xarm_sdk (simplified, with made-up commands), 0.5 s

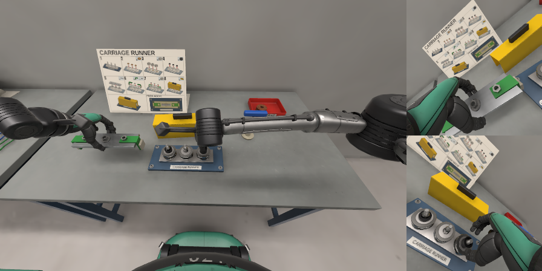R 428 11 901, 1 0 -100, 100 0 1, 39, tips 15 20 124, 24 74 125, 6 74 125, -10 40 66, -21 39 59. L 427 347 920, 1 -1 -100, -100 -1 -1, 52, tips 16 -12 125, 24 -79 125, 7 -79 125, -10 -43 56, -22 -42 51. Base. Camera 140 3 1287, 65 2 -76, 2 -100 0
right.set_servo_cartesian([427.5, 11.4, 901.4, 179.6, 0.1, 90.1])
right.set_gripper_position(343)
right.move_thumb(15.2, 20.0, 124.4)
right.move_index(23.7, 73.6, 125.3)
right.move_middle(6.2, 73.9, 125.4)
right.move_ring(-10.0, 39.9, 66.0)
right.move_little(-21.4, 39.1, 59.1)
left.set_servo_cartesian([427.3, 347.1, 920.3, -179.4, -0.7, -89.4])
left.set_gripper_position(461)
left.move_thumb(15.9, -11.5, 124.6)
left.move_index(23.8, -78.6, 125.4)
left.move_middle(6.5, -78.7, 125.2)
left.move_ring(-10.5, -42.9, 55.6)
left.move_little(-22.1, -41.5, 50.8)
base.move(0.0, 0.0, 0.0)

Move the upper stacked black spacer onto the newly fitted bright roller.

right.set_servo_cartesian([426.7, 9.7, 880.6, 179.6, 0.1, 90.6])
right.set_gripper_position(345)
right.move_thumb(15.1, 20.1, 124.5)
right.move_index(23.8, 73.6, 125.4)
right.move_middle(6.2, 73.8, 125.4)
right.move_ring(-10.1, 40.6, 65.6)
right.move_little(-21.2, 39.1, 59.2)
left.set_servo_cartesian([427.0, 346.5, 922.4, -179.4, -0.6, -89.4])
left.set_gripper_position(331)
left.move_thumb(18.7, -42.6, 118.5)
left.move_index(22.9, -62.9, 122.7)
left.move_middle(5.6, -63.4, 120.4)
left.move_ring(-10.7, -43.1, 55.2)
left.move_little(-21.7, -41.5, 50.9)
